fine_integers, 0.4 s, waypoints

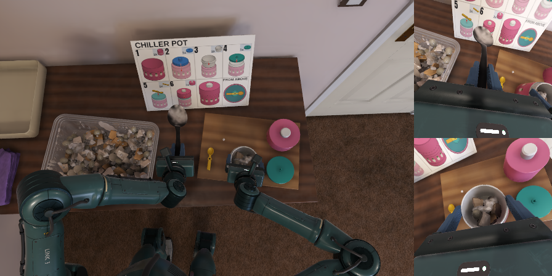R 473 -246 972, 64 -5 -76, -7 -100 1, 98. L 487 -16 1035, 76 7 -65, 9 -100 -1, 18. Base. Camera 293 -130 1904, 26 2 -97, 8 -100 0
47308,-24560,97219,29232,-943,10664,9758,48669,-1575,103469,-28104,-1126,-12904,1833,0,0,0

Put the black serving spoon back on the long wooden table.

47249,-24549,97111,29260,-940,10627,8779,48569,-1593,103126,-28094,-1121,-12916,925,-24,-14,2
